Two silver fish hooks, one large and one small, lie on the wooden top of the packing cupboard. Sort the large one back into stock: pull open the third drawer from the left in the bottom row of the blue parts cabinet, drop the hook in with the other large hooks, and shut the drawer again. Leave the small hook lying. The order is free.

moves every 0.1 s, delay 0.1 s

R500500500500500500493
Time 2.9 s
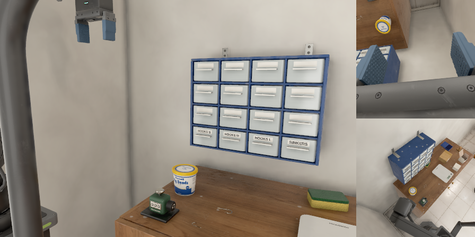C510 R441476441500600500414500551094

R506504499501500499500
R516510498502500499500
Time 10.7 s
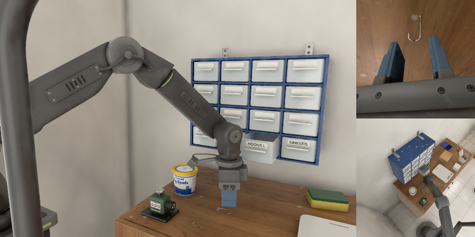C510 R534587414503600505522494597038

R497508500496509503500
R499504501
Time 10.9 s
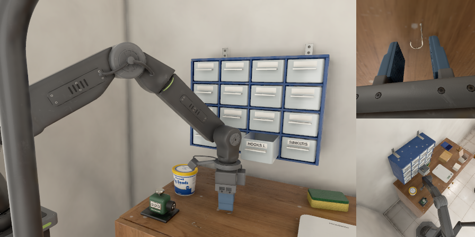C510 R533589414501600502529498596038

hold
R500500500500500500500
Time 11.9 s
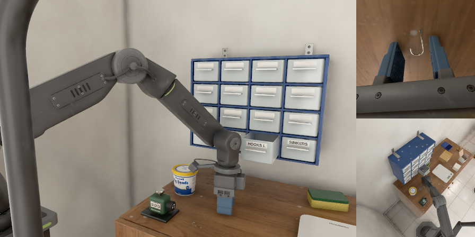C510 R533592414500600500533500594038

R500506500
R500506500
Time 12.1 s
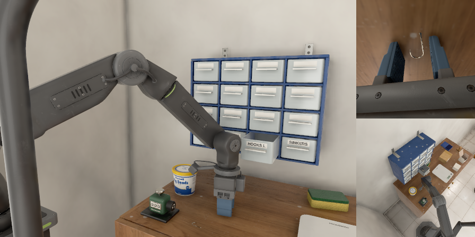C510 R533593414500600500533500594038

R500500500
hold
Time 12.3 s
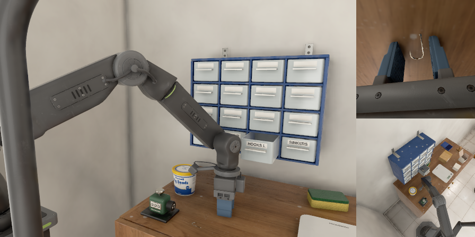C510 R533593414500600500533500594038

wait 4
R500500500500500500476
hold
hold
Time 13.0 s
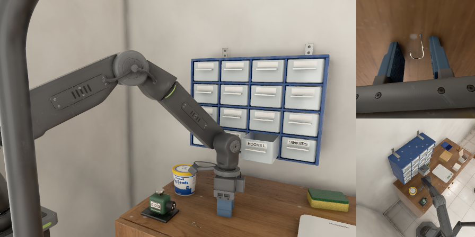C510 R533593414500600500533500594038

hold
hold
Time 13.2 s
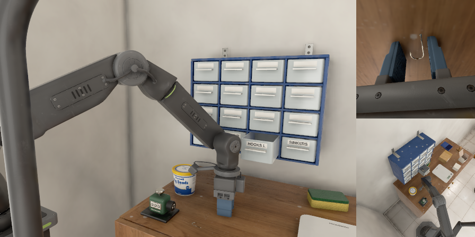C510 R533593414500600500533500594025

hold
R500499500
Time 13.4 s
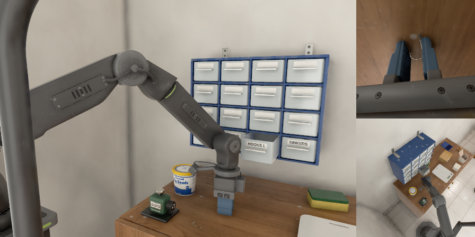C510 R533593414500600500533500594019

R500496500
R500493500500500500495
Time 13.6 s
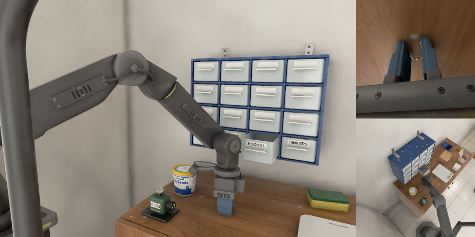C510 R533593414500600500533500594019

R500492500
R500492500
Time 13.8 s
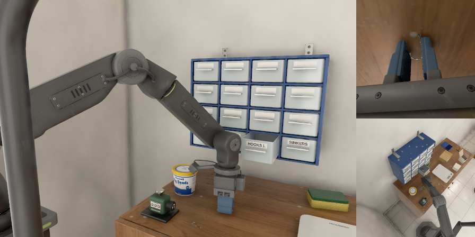C510 R533591414500600500533500594019

hold
R500498500
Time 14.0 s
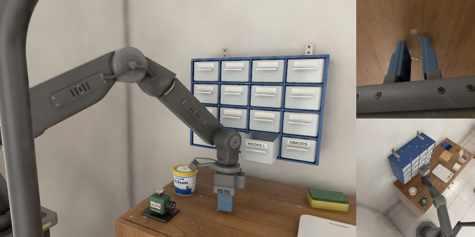C510 R533590414500600500533500594019

hold
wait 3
R500491498502497499500
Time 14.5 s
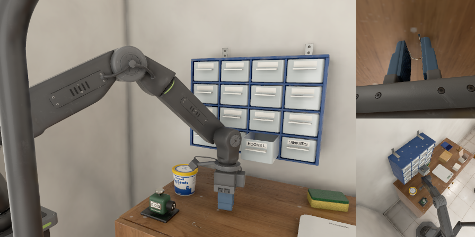C510 R533590414500600500533500594019

R499481497503493498500
R500469495504488497500
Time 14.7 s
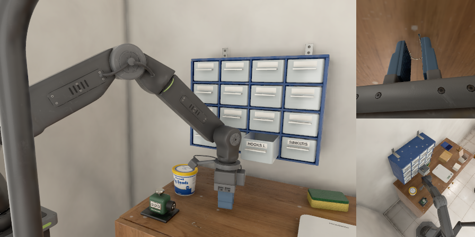C510 R533586414502600502528497596019

R501461495505485497500
R504454495506484496500
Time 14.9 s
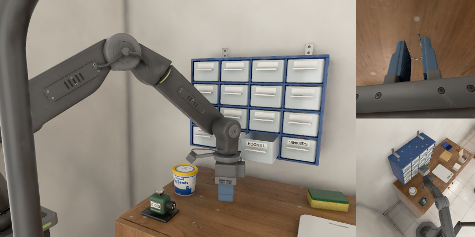C510 R533580413503600505520495598019

R505452497506484495500
R508452499506483494500
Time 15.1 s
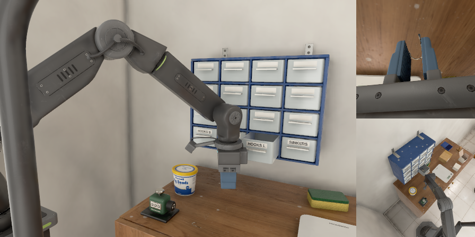C510 R534568412506599511506488599019

R510453500506483493500
R512455502505484493500
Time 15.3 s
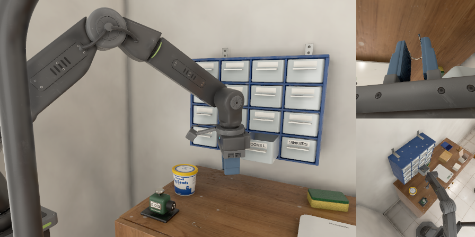C510 R536558412510598517492484598019

R514458505505484493500
R517463508505484492500
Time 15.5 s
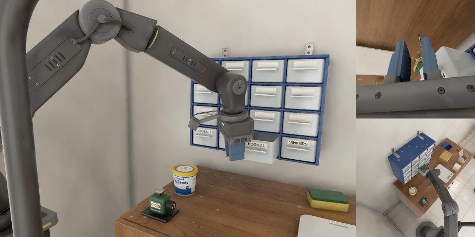C510 R538551413512597520483482597019

R518467510505484491500
R519474512505484491500
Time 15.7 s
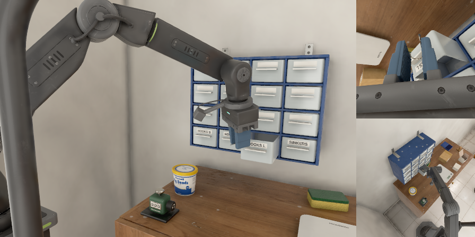C510 R542543414515596525471480593019

R520479514505484491500
R520486515504485490500
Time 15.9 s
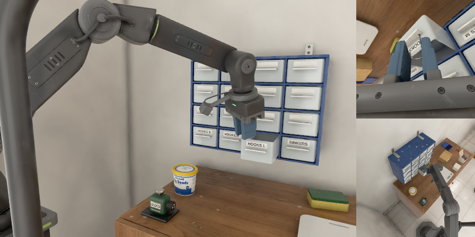C510 R546538417518594531459479589019

R520492516504485490500
R520500517503485489500
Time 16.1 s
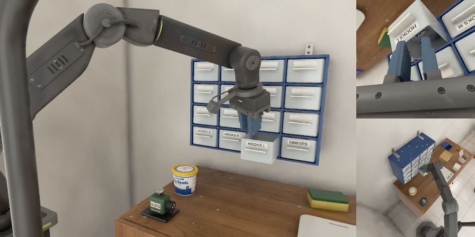C510 R551535421522591536445481581019

R518506517503485489500
R516512516502485489500
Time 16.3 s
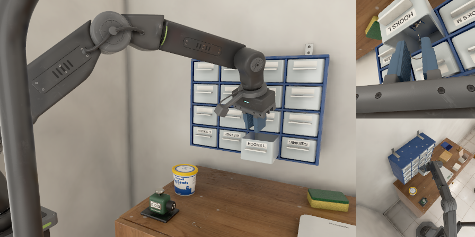C510 R555536425524588541435484574019

R514516513502486490500
R510518510501487491500
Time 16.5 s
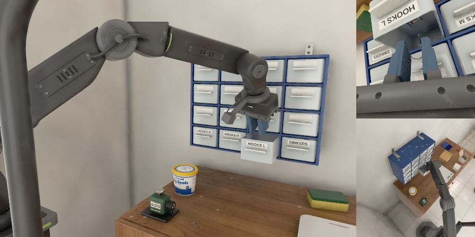C510 R558539428526586545426488566019

R507518507500489491500
R504517505500491493500
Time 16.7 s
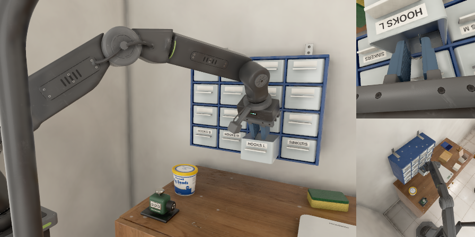C510 R560543429528584547420493560019

R502515504500493494500
R501512502499494496500
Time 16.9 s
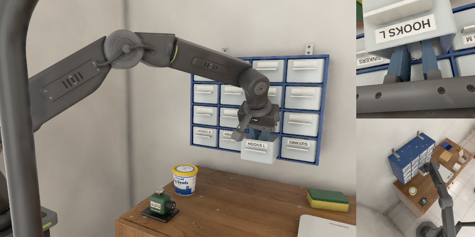C510 R560546430529583548417497555019

R500509501499496497517
R500505500500497498500
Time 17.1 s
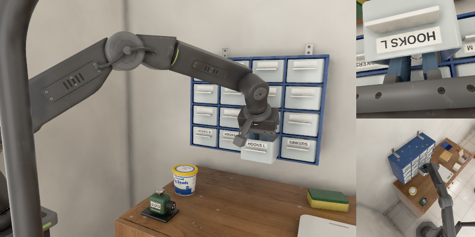C510 R560548430529582549415499553019

R500502500
hold
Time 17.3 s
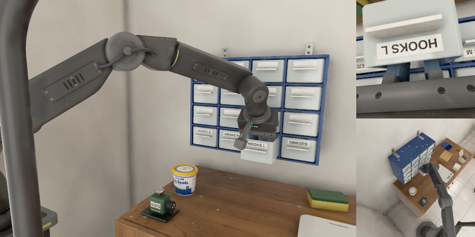C510 R560549430529582549414500551026

hold
hold
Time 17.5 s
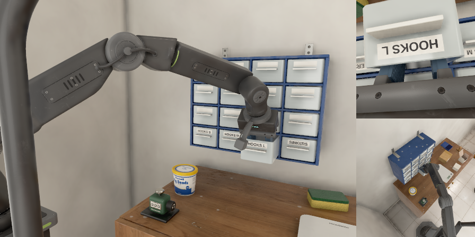C510 R560549430529582549414500551036

hold
hold
R500489499
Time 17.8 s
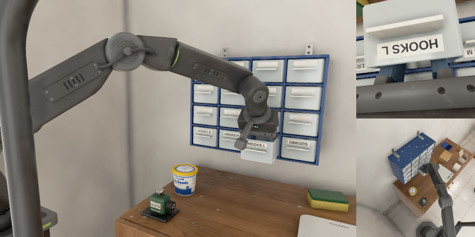C510 R560549430529582549414500551036

R498477497501500500516
R492470487500500500500
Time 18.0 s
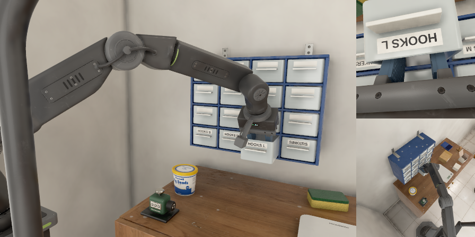C510 R560544430530581550414500551036

R485473475497500501534
R479485463495500503500
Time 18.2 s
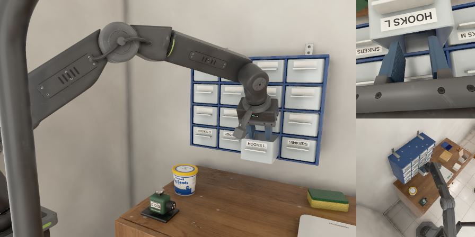C510 R557538425529582549414500551036

R475502458494500504500
R479523465496500503500
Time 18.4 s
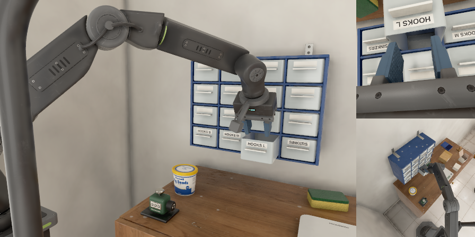C510 R553537418527584546414500551047

R486535478
R497535494500500500500
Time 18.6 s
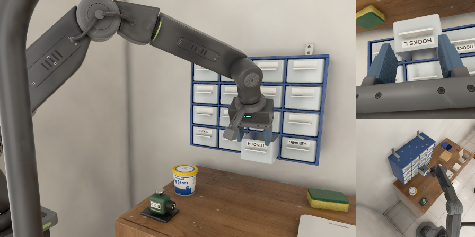C510 R549545411526586544414500551069

R505526508502500499500
R510516518504500498500
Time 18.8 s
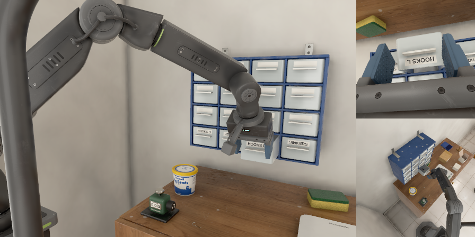C510 R549550411526586545414500551070

R512507522505500497500
R515502526507500496500
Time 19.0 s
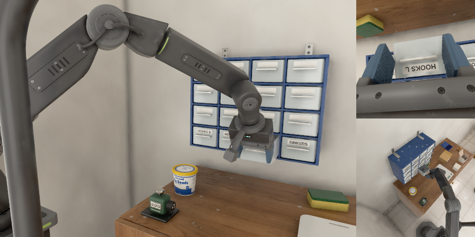C510 R552553417528583548414499551070

R517501528508500495500
R518501529509500494500
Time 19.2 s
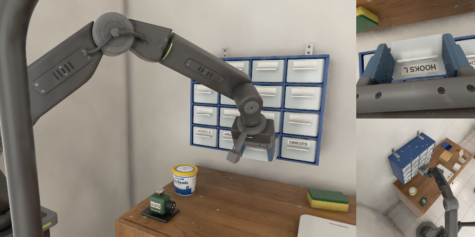C510 R556553423531579553414500551070

R516501528508500495500
R512500521506500496500
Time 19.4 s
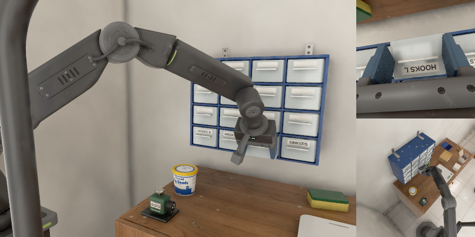C510 R559553427534575557414500551070

R508500514
R506500508502500499500
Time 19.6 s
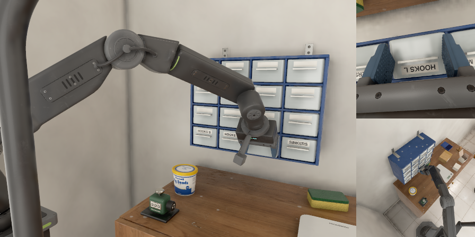C510 R561553432535572559414500551070

R504500507
hold
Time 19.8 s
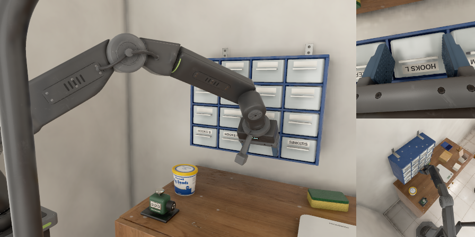C510 R562553433535572560414500551070

hold
hold
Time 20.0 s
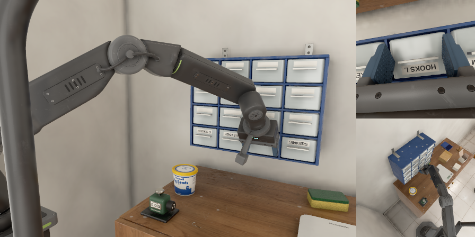C510 R562553433535572560414500551070

R494498489499500500500
R487496478498500501524
